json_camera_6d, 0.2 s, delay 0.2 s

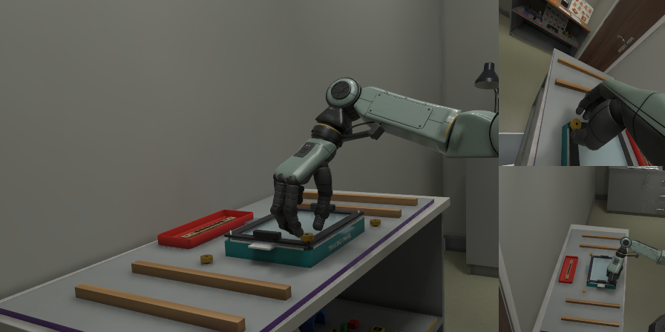R 110 112 1070, 6 99 16, -88 13 -47, 32, tips 20 31 148, 30 82 150, 8 81 150, -13 48 79. Base. Camera 370, -6 -99 -15
{"arm": {"position": [0.110, 0.112, 1.070], "rotation": [0.478, 0.111, -0.871, -0.876, 0.127, -0.465], "gripper": 0.032, "thumb": [0.020, 0.031, 0.148], "index": [0.030, 0.082, 0.150], "middle": [0.008, 0.081, 0.150], "ring": [-0.013, 0.048, 0.079]}, "base": [0.000, 0.000, 0.000]}

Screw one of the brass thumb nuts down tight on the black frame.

{"arm": {"position": [0.111, 0.121, 1.072], "rotation": [0.916, 0.005, -0.400, -0.396, 0.159, -0.904], "gripper": 0.032, "thumb": [0.019, 0.031, 0.148], "index": [0.030, 0.082, 0.150], "middle": [0.008, 0.081, 0.150], "ring": [-0.013, 0.048, 0.079]}, "base": [0.000, 0.000, 0.000]}
